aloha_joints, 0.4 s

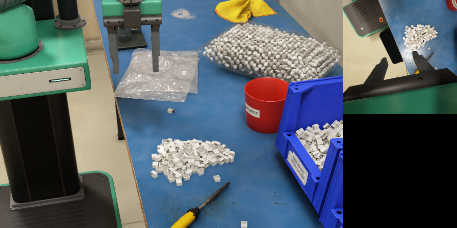R joints -39 -5 27 90 1 68 46, 402 273 250, 1 -1 -100, 15 99 -1, 68. Torso joints 500. Camera 1423 151 788, -83 16 -54, 20 98 -3
[-0.682, -0.084, 0.472, 1.566, 0.024, 1.188, 0.808, 0.62, 0.500]

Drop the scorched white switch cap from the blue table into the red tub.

[-0.870, -0.144, 0.546, 1.701, -0.005, 1.042, 1.169, 0.33, 0.500]
